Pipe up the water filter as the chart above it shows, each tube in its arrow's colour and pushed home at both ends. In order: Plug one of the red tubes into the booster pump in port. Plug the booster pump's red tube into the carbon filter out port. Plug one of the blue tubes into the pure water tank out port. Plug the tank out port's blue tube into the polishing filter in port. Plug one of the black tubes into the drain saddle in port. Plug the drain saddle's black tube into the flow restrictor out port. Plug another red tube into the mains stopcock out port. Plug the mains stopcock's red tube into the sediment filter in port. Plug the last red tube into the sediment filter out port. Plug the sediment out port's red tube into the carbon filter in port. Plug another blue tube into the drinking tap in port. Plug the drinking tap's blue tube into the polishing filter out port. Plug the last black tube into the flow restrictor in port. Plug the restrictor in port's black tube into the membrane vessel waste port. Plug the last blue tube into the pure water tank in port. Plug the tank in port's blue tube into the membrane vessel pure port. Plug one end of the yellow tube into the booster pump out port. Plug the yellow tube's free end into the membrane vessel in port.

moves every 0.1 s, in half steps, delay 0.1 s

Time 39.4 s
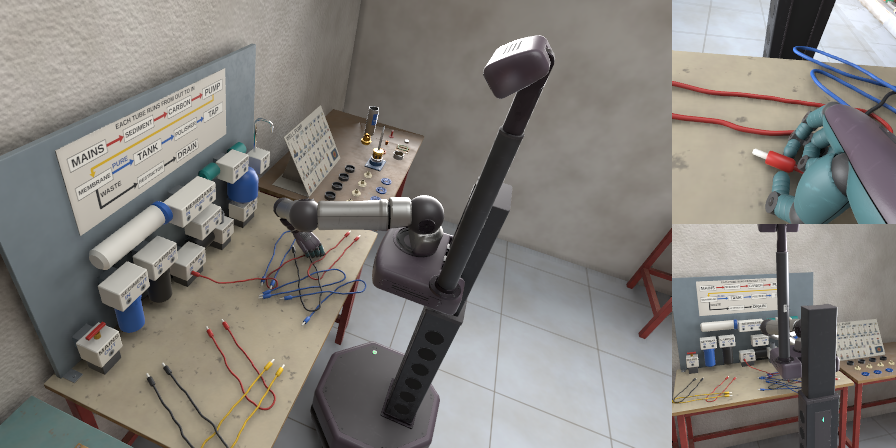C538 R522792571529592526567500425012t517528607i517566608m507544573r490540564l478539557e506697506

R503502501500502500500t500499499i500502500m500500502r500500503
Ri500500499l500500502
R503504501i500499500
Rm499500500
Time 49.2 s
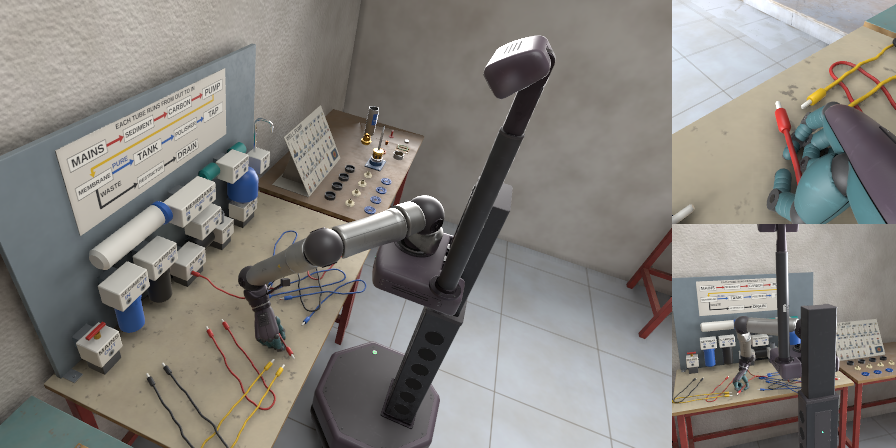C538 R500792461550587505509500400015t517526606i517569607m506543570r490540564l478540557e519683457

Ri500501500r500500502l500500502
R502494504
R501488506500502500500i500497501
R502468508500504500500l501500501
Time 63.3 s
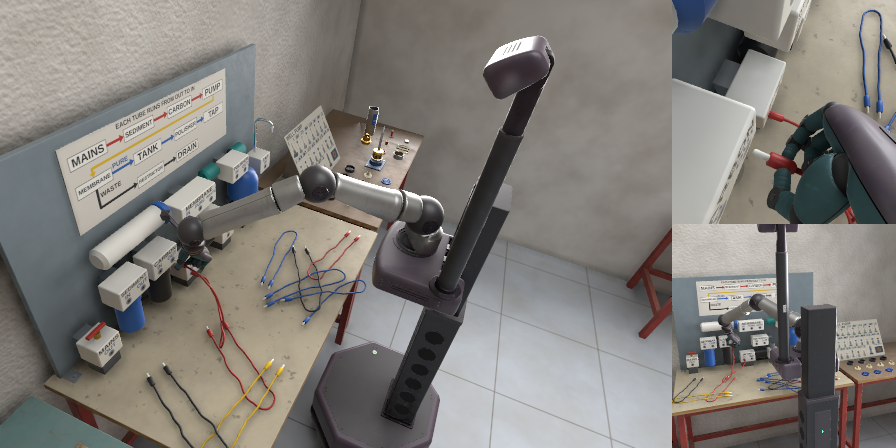C538 R416747488456588484538535586001t518535605i518557608m506545562r490544556l478542551e510657488

R488498508
hold
R495498504t502516491i504483488
Rt503519489i505480486
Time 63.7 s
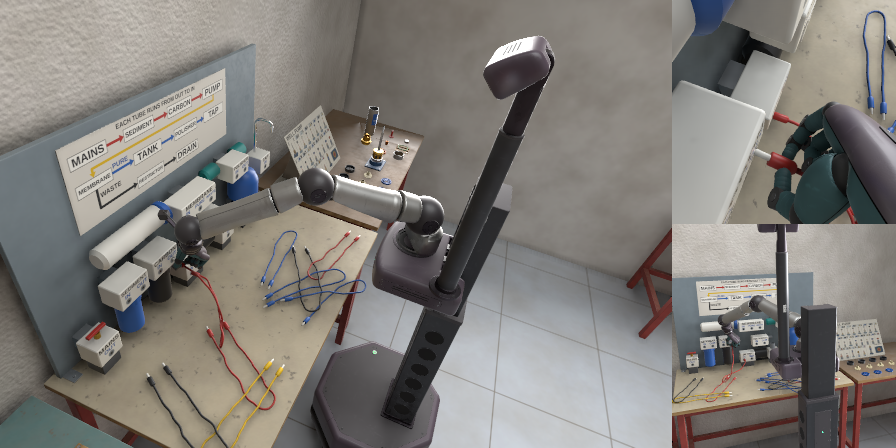C538 R415747488456588484538534586001t518535605i518557608m506545562r490544556l478542551e510659489

R497496503t504522486i506477483
Rt505525484i506475480
Rt505528481i507473477
R499494503t506530478i508471474
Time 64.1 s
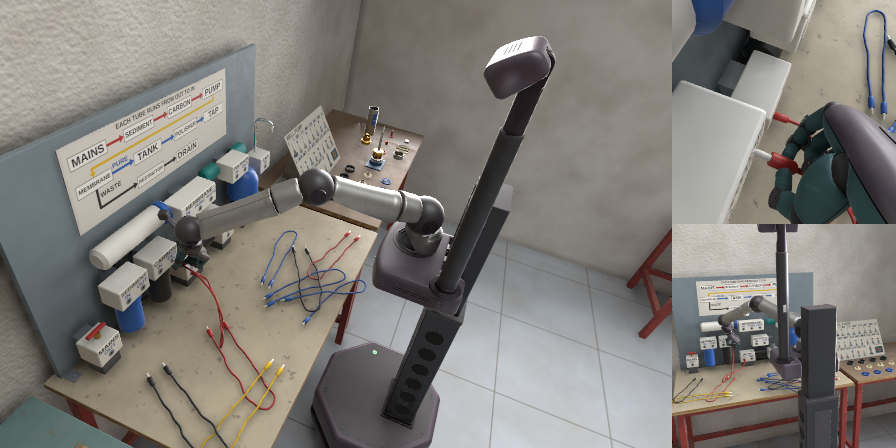C538 R415747488456588484538534586000t517536605i518558607m506545562r490544556l478542551e510659489

R506494499
R516496497
R523496494t506528479i508470473
R527496492t505526481i508470475
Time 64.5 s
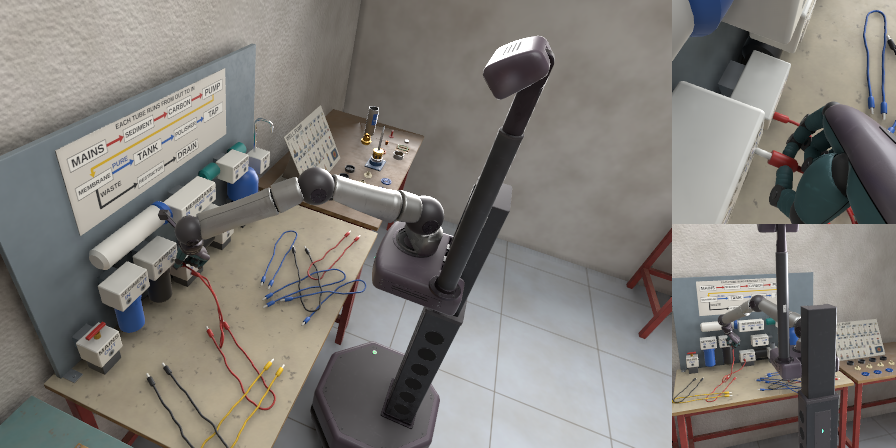C538 R416747488455588484538535586000t517538605i518559607m506545562r490544556l478542551e510657488

R522496494t505523485i507473479m500501499r500500499l500501499
Rt504519488i506475482m500501498r500501498l500501498
Rt503515491i505479486
Rt502511494i504482489
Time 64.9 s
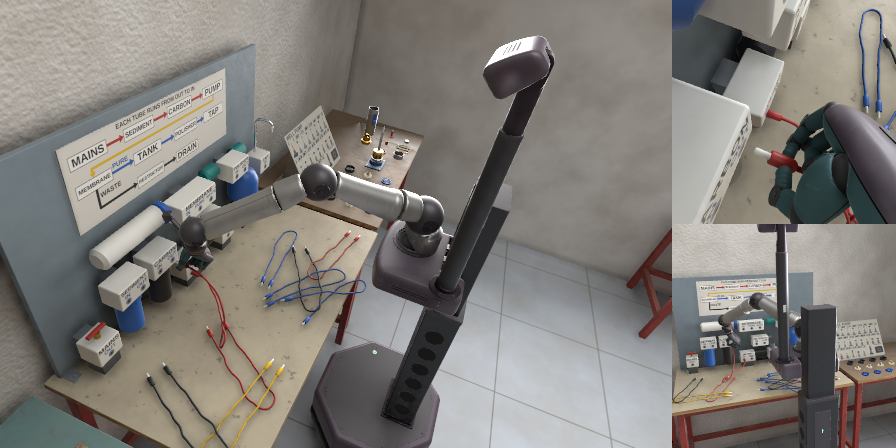C538 R418747487456588484537535586000t518537605i518558607m506546561r490544555l478543549e511655488

Rt502513494m500500501r499500500l501500501
hold
hold
R499504503t502515492i503485490m500499501r500499501l500499501
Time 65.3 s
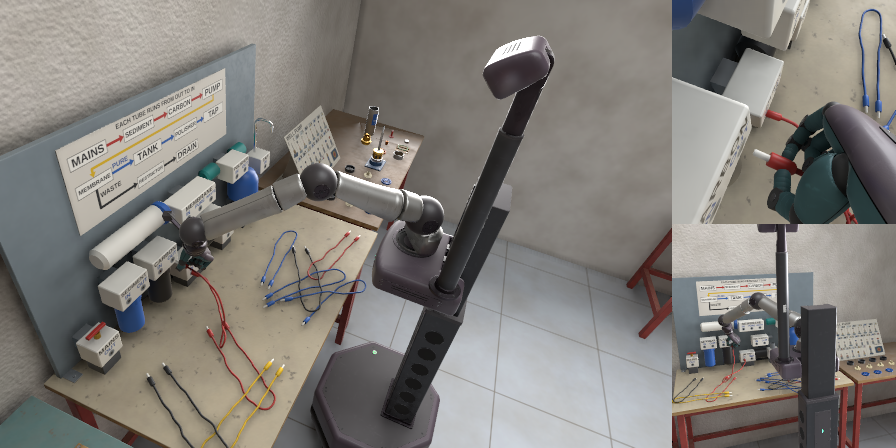C538 R419747487456588484538535586001t518535606i519557607m506546562r489544555l478543550e511655488

R492508506502500499500
R485510507
R484506508
R485500507
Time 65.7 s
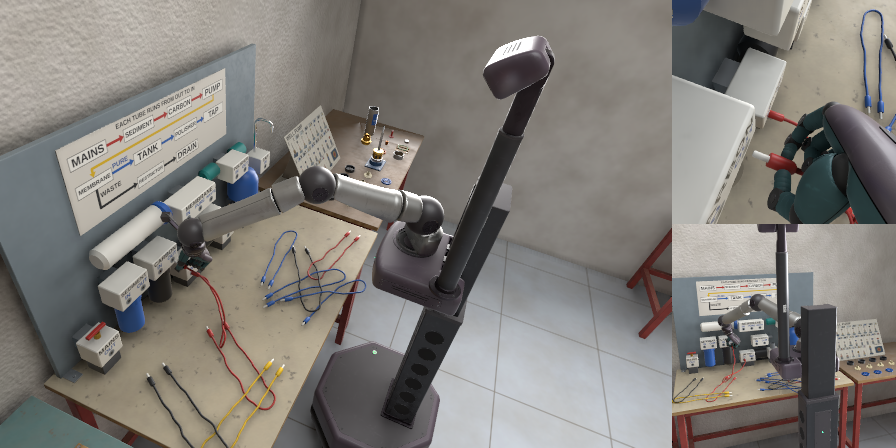C538 R416748488456588485538534586001t517535606i519557607m506545562r490543556l477542551e510658488

R488498508
R492496506
R495498504
hold
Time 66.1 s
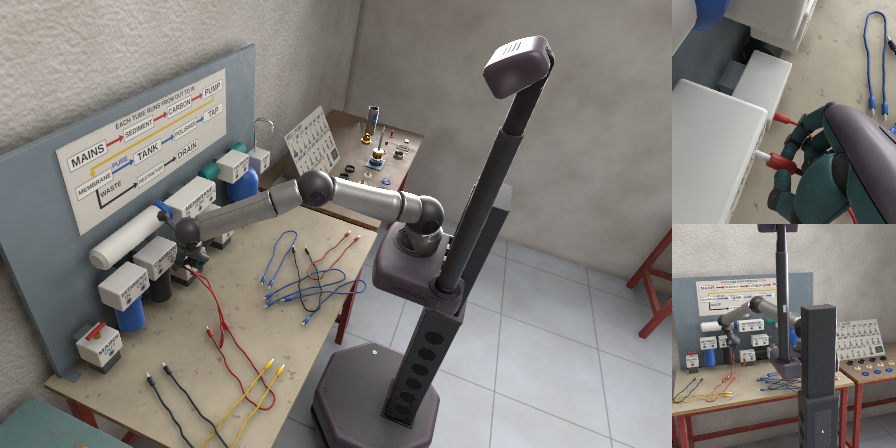C538 R415749489456589485538534586001t517535606i519557607m506545562r490543556l478542551e509661488

Rt503517491i503484490
Rt504520488i504481487
Rt504524485i504478484
Rt504522487i505480486
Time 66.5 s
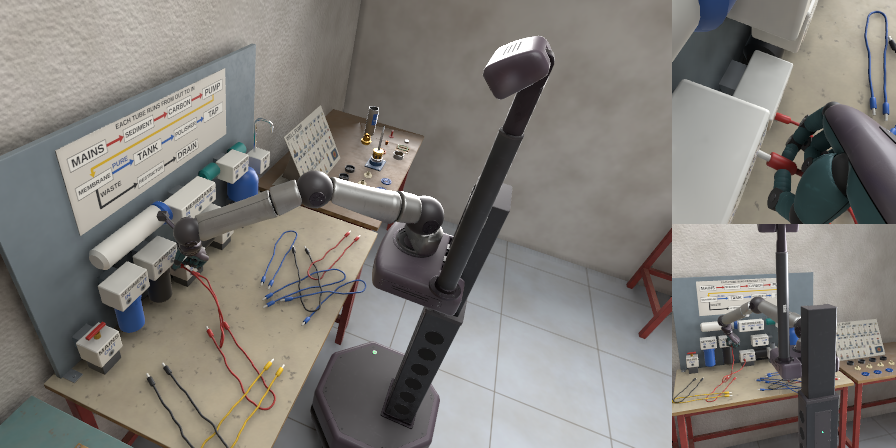C538 R415749489456588485538534586001t518535606i519557607m506545562r490543556l478542551e509661488

R503494503500498500500t504523486i505479485
R503486503t503521487i504480486
R503484505500496500500t503519489i504482488r500501499
Rt503518490i504483489
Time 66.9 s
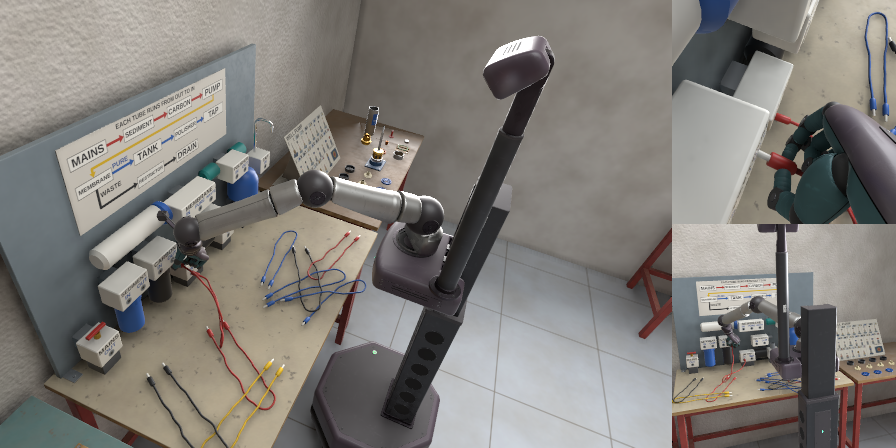C538 R415748489456589484537534587001t518535606i519557607m506545562r490543556l478542551e510660488

R495490504t504521487i505480486
R492492506t504524484i505478483
R485492507t504527481i506475480r500499500
R484490508t505529478i507473477
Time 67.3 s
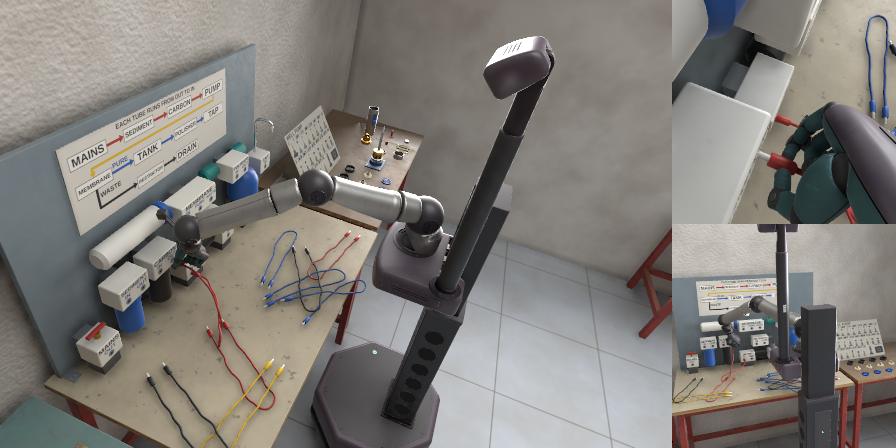C538 R414747489457589484536533587000t517536605i519557607m506545562r490544555l478542551e509660489

R480490509499500503500t506530476i508472475
R481490507
R480490509t506529477
R477490513t506527479i508469474
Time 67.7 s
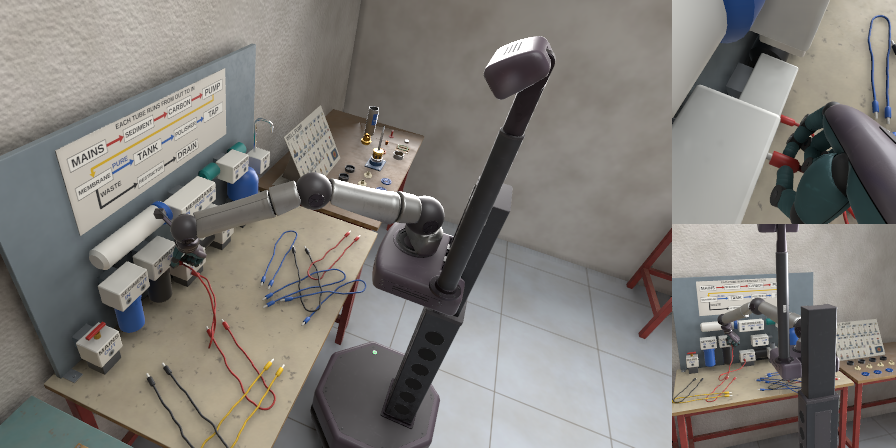C538 R412747489457589484536534587000t517539604i518560607m506545562r490543555l478542551e509663489

hold
R482490513
hold
hold
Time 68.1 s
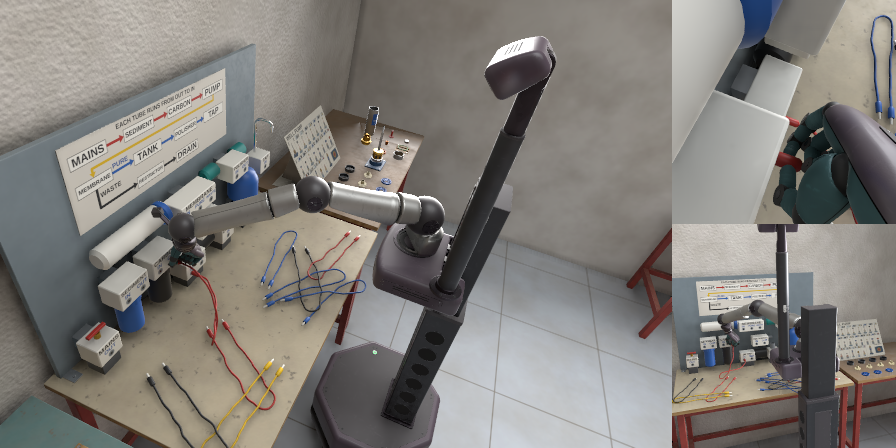C538 R411747490456588484537534587000t515540603i518561607m506545562r490543555l478542551e508666489

hold
hold
R496496506t506520486i506474483
R501498502500500500500t502508496i502489496
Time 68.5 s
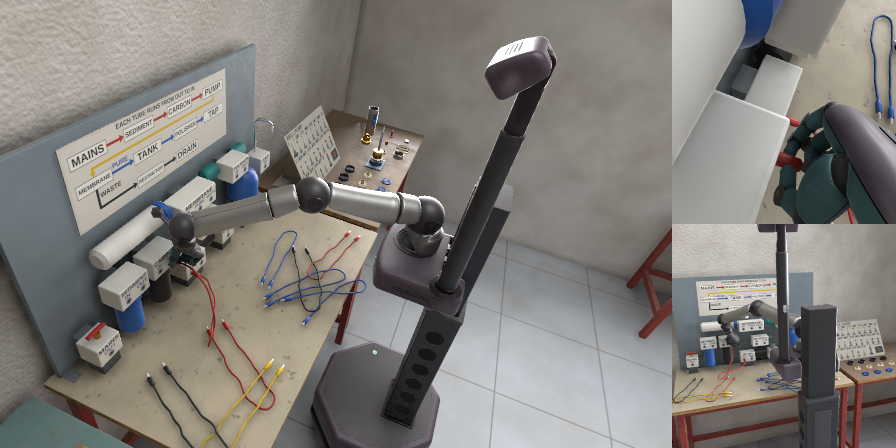C538 R411747490456588484537534587000t515540603i518561607m506545562r490543555l478542551e508666489

R503498501t500499500i500501500
R505500497501500502500t500497500i500503500
R515500495504508509500t501497500i500503499
R532502492507516515500t501498500e514456483
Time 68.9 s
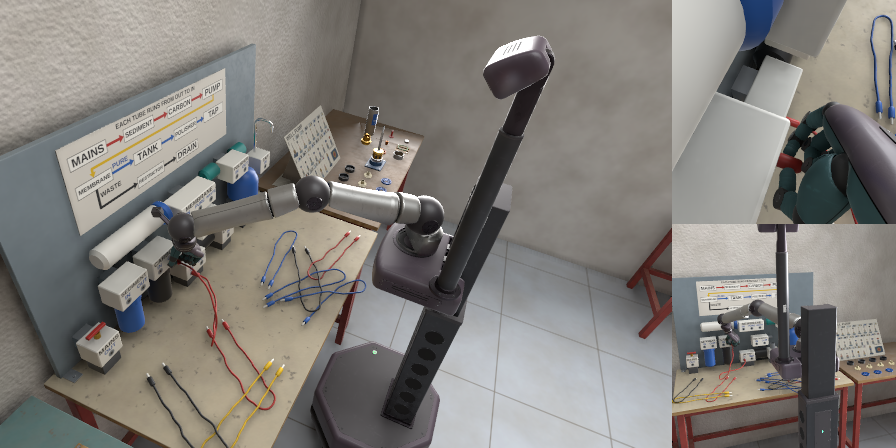C538 R411747490455588485537534586003t514536604i518563608m506545562r490543555l478542551e508664489

R546500490507516515500e520442482
R550498490t500499500i500499500
R540498492t500498500m500499502r500499502l500499501
R525498497501502502500t501497501m500499506
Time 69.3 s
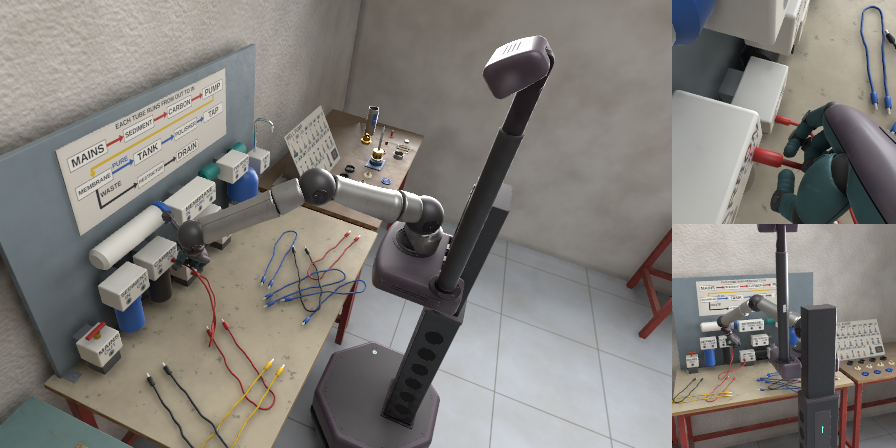C538 R417747488449585491541534585004t515535604i518563607m506545563r490543556l477541551e511656486

Rt502497502r500499505l501498505
Rt502497502i500501500m500500506l501499504
Rm500500506r500499506l501499506
Rm500500505r500499505
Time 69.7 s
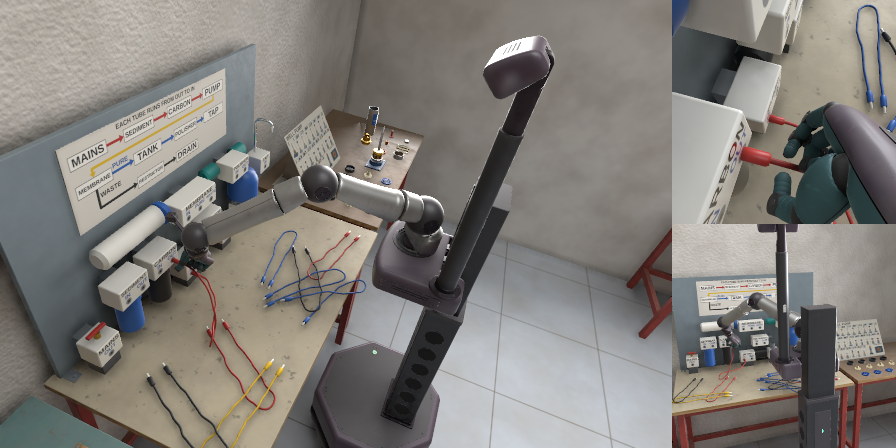C538 R418747488448585491541534585007t517531606i518564607m506544570r490541561l478540556e512654486

R504496500t500495501i499505501m500500504r500499504l501500504
R512490501i499504500r500500502
R520476500r500500502
R524442500t500498500i500501500
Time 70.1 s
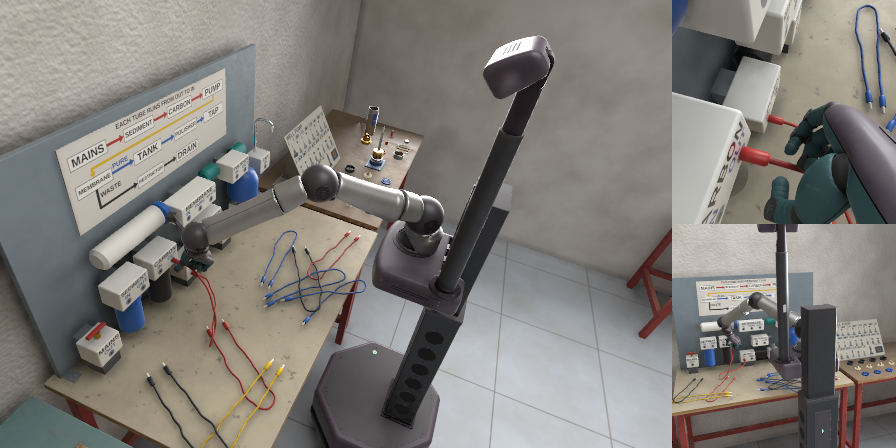C538 R419746488449585491541534585014t517526607i517568607m506544574r490541565l479539559e512653486

R527404501500498500500
R532368503502490499500
R542346509504480498500
R558340520506464499500e583364537
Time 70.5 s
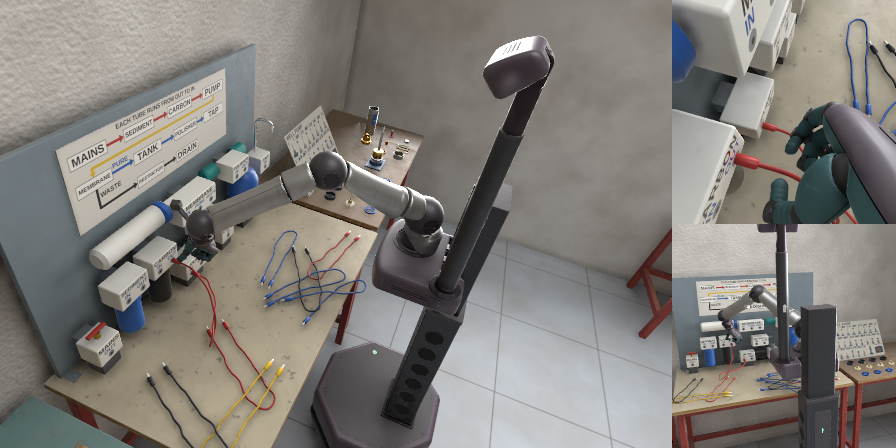C538 R423730488449585489538533587015t517525606i517568608m506544574r490541566l479539560e519639487

R570348532509448500500
R582378544511434499500
R586414553513424500500
R589454558514420502500
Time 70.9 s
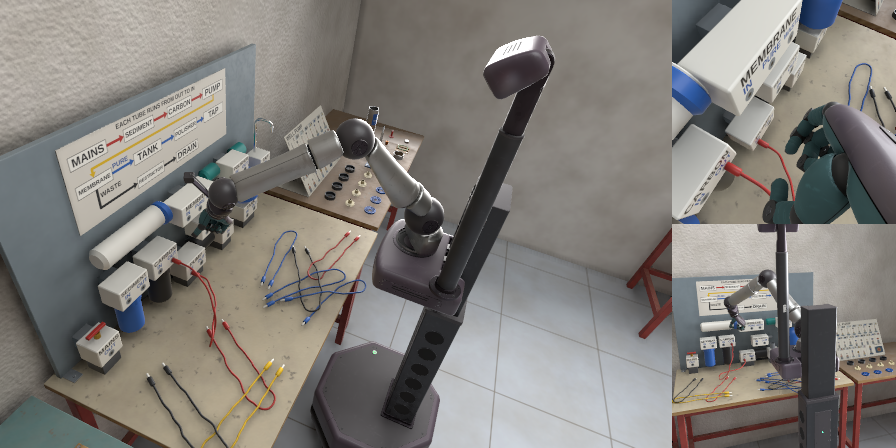C538 R434710493454586479510529595015t517525606i517568608m506544574r490541566l479539560e534618495

R586486562513420505500
R585512564513420505500
R583534565511420506500
R581552566512418508500
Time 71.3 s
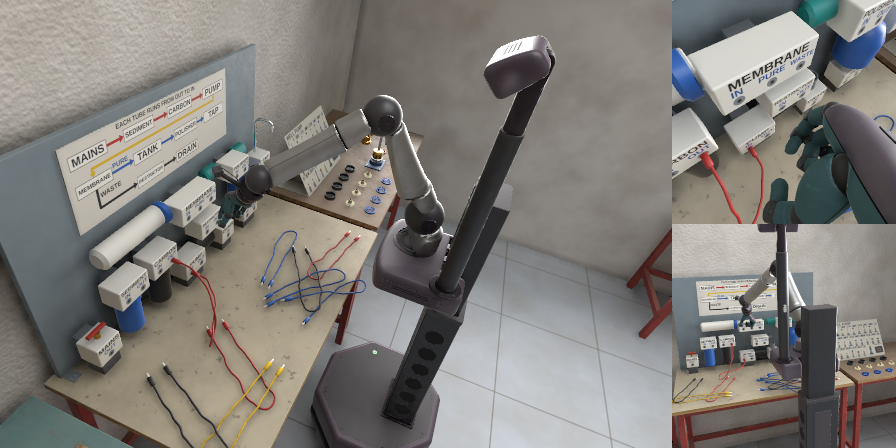C538 R446710502463587467469522593015t517525606i517568608m506544574r490541566l479539560e547608503

R581566566510418508500
R579578565509418509500
R576590564507418510500
R576602564506418513500e456530549
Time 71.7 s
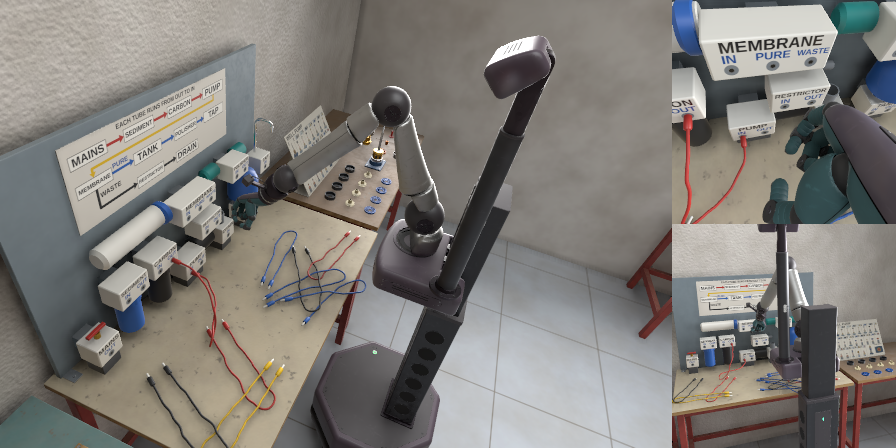C538 R458721512476588459432515572015t517525606i517568608m506544574r490541566l479539560e550607512

R575614562504418514500e435548550
R574626560502418514500e416570561
R572634559500420513500e406592583
R567646559500422513500
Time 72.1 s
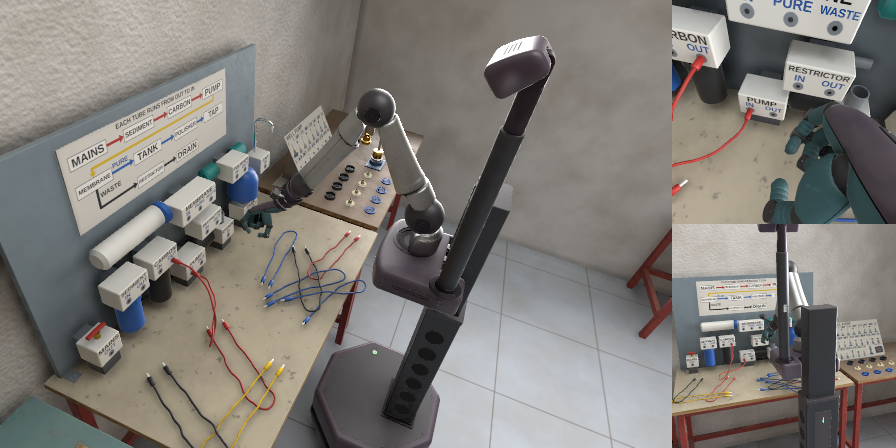C538 R469739521489588454408508537015t517525606i517568608m506544574r490541566l479539560e539616520

R561656556497424512500
R553664548497428512500
R545666541496436511500
R535646528497452508500
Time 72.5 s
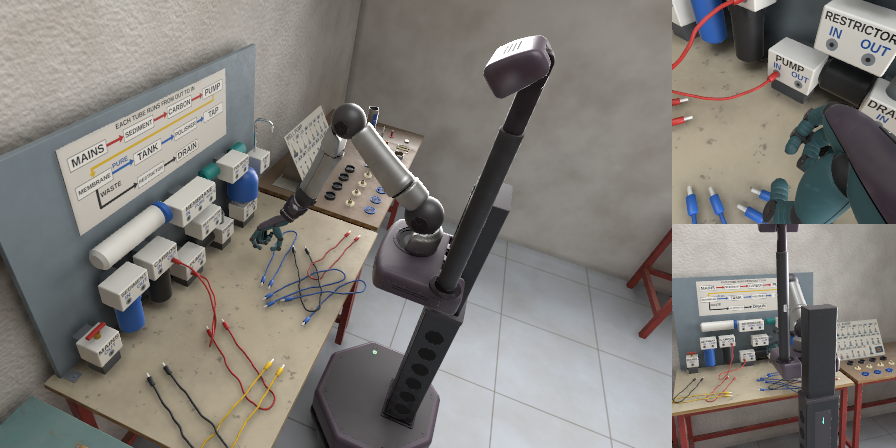C538 R477763529502587451400503500015t517525606i517568608m506544574r490541566l479539560e525637536

R524616518498470505500
R515572509
R506538504
R503514501
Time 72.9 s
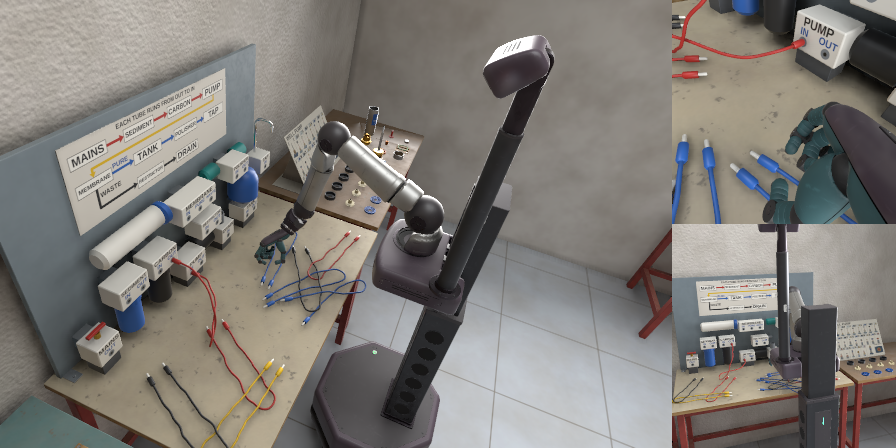C538 R481778531507587451401500486015t517525606i517568608m506544574r490541566l479539560e520651543

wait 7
R500498500
hold
hold
R502500499
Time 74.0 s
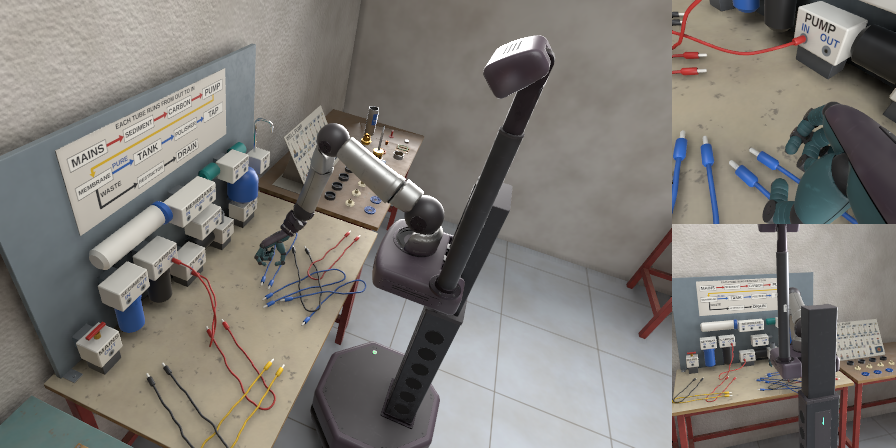C538 R480779531507587451401500486015t517525606i517568608m506544574r490541566l479539560e520652543

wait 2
R485518483498502501500
R469538466
R464556460498504501500
R469562466
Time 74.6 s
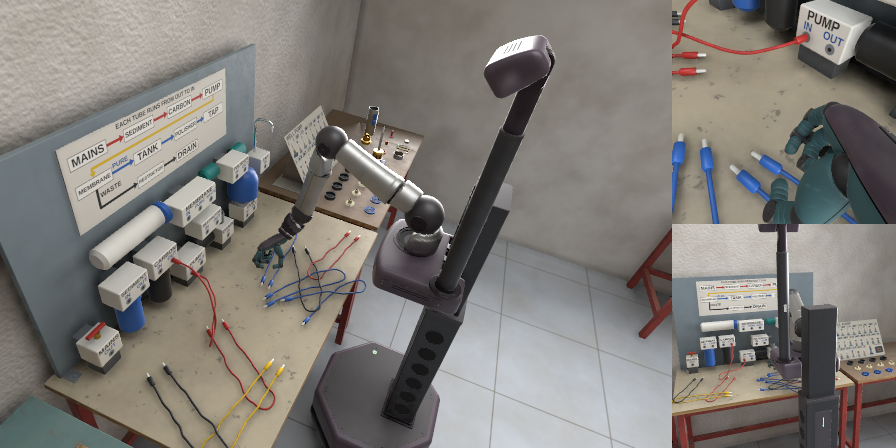C538 R477783527506586450401500487015t517525606i517568608m506544574r490541566l479539560e518656542

R482554480501504502500
R493544490
R498534496
R500524500
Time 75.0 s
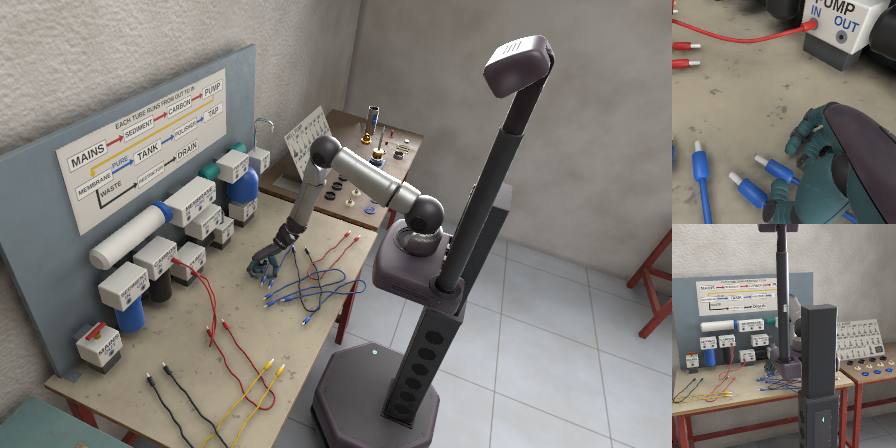C538 R474791525505586450401500489015t517525606i517568608m506544574r490541566l479539560e516663542

R500516500
R502510499
hold
Rt498501500
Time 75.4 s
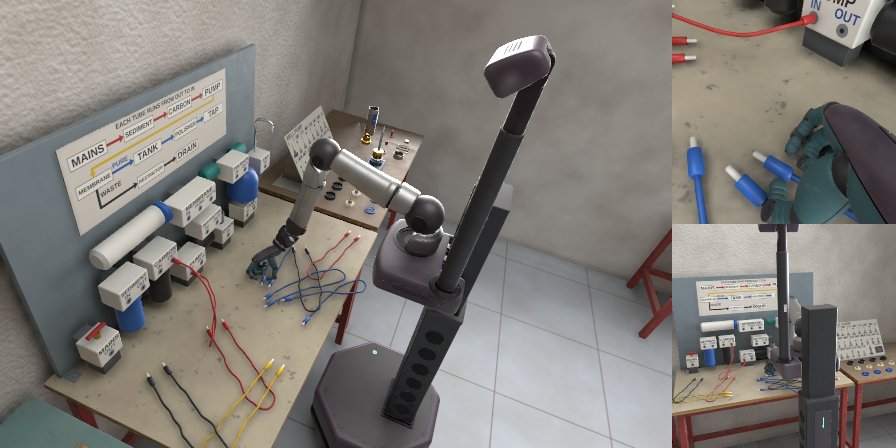C538 R474792525506587450401500489016t519525607i517568608m506544574r490541566l479539560e515664542

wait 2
R504504498t499506500i501495500
hold
R503502497499498503500i500495500
Rt498500499i500495500
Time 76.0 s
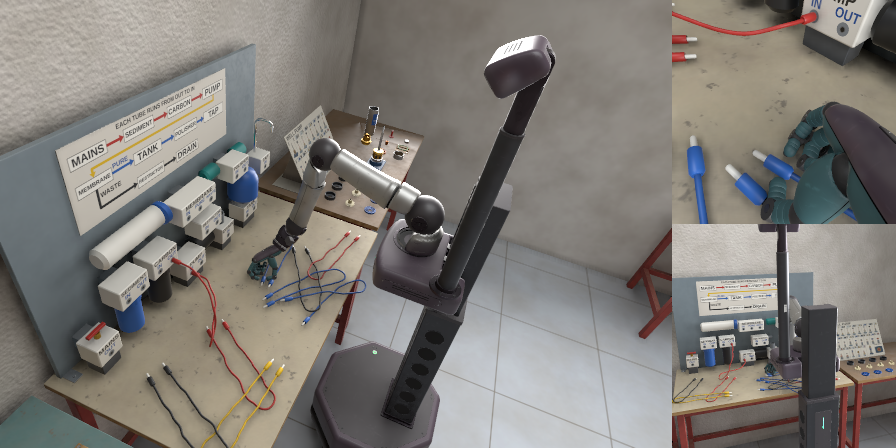C538 R474792525506587450401500489012t519526607i518563608m506544574r490541566l479539560e515664542

Ri500495500
R501504497i500495500
R504504498499498503500i501495500
Ri501495500
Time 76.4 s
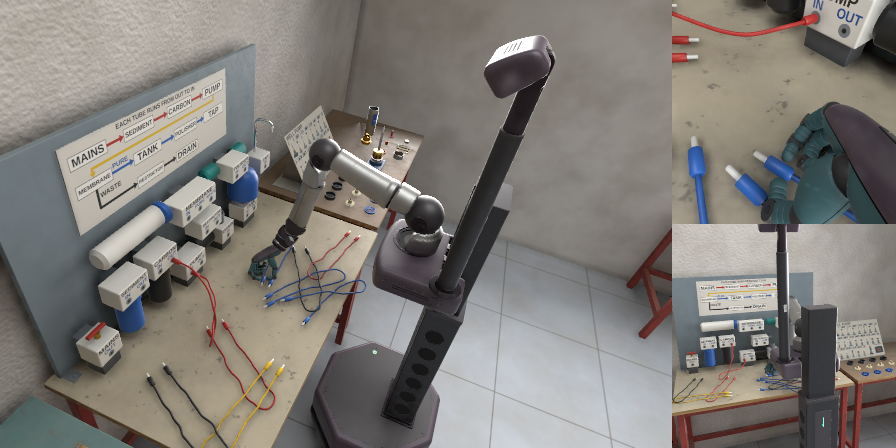C538 R474792525506587450401500488010t518525606i518558608m506544574r490541566l479539560e515664542

Ri501495500
R502504499500498500500i501495500
Ri500495499
R502502499i500499499
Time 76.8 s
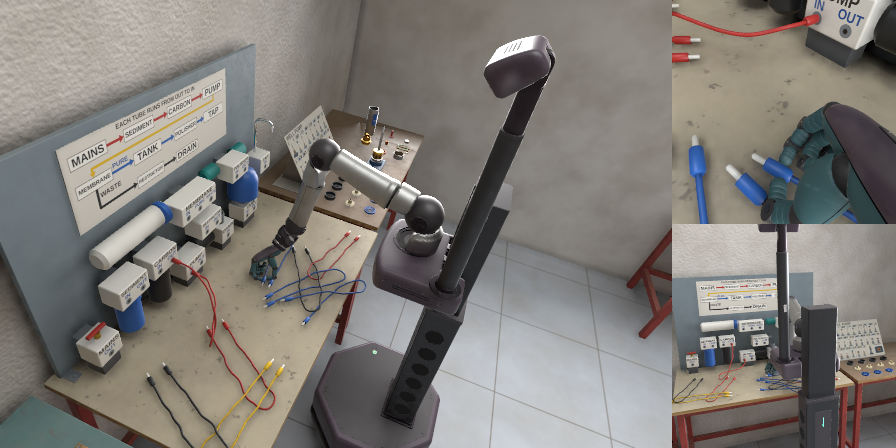C538 R474792525507587450401500487007t519525606i519552608m506544574r490541566l479539560e515664541

R502496499499502503500t500515495i502488492m500500498r500500498l500500499
R503486501499504503500t502528487i506479482m500500497r500500497l500500497
R503470501t503535479i507473473m500500497
R502454504499506503500t504534477i508472470m500500497r500500497
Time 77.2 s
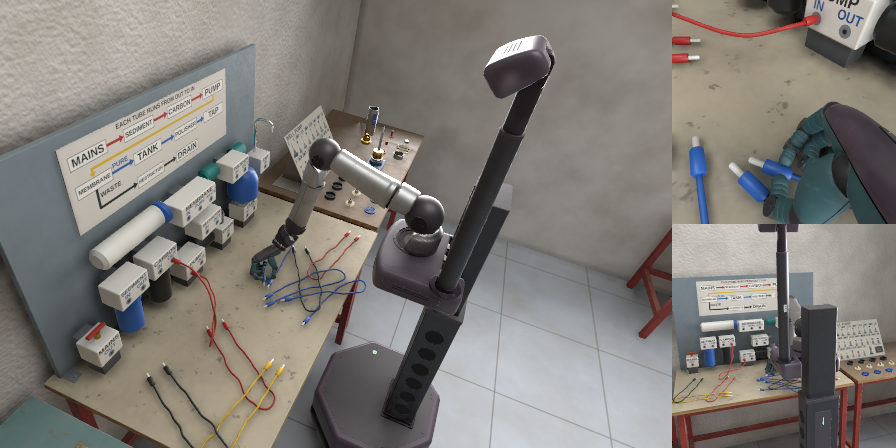C538 R474791525506587450401500488003t518530607i519553609m507544572r490540564l478540557e516663542

R502444519500516504500t505534474i509470467m500500497r500500497l501501498
R504442538501530506500m500500497l501501498
R504450562500548509500m500500497r500500497l501501498
R507460581501562511500t504528476m500500497l500500498
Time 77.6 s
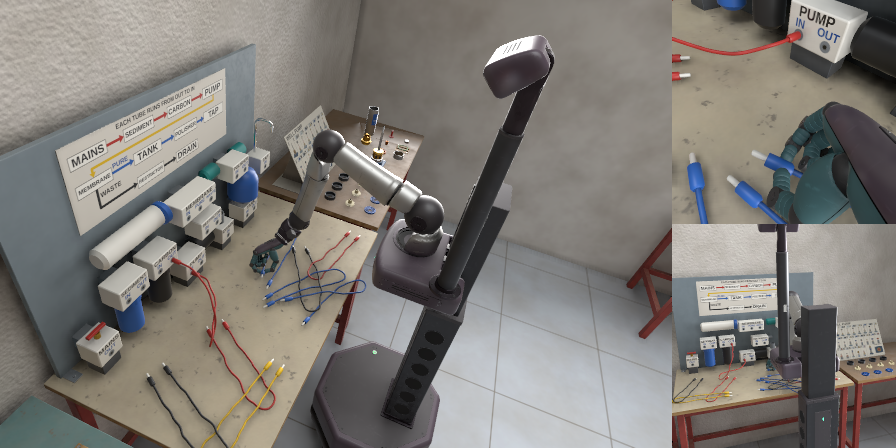C538 R474783529498587450400497500000t519536606i518557609m507544568r490541561l479540555e519655543

R507470596501572513500m500500497r500501497l500500498
R508478602503576512500
R505482606503578512500t503527477m500500497r500501497l500501498
R506486608506578513500
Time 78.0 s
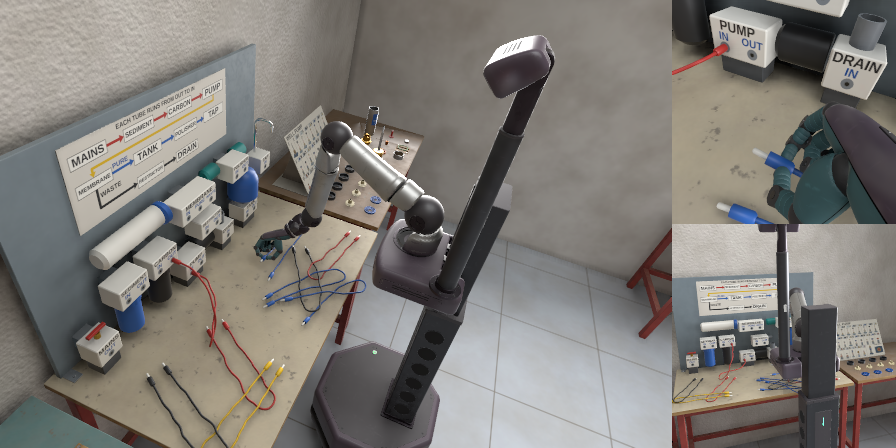C538 R473778544474586456408491537000t519536606i518558609m507544565r490541558l479541553e523652548

R504488608508578512500e494502492
R505492610510578511500m500501499r499501499l500501499
R504492608510578508500
R504494608510578508500
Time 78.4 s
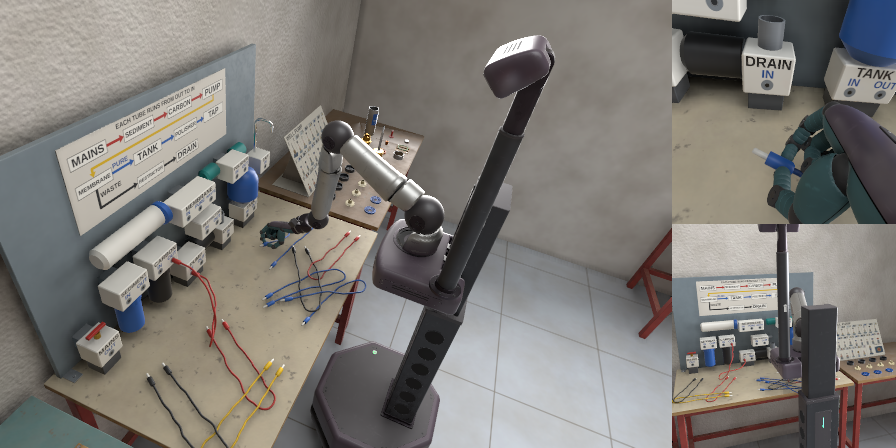C538 R473777561455585474430484570000t519536606i518558609m507545563r490542556l478542551e523652548

R501496607512578508500
R499496608514578507500
R496498605513578505500
R493498604513580505500
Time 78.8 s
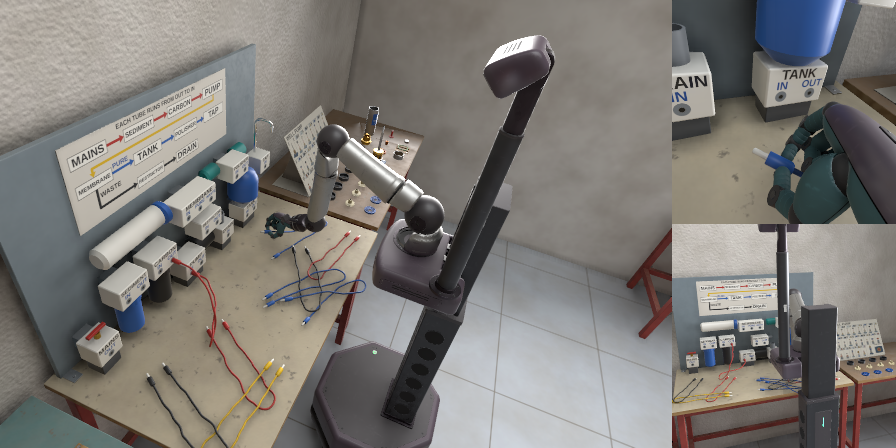C538 R472776579446584500464477590000t519536606i518558609m507545563r489542556l478542551e519654543

R492502603514580502500
R490504602514580502500
R484506598513578500500
R478508592513576499500
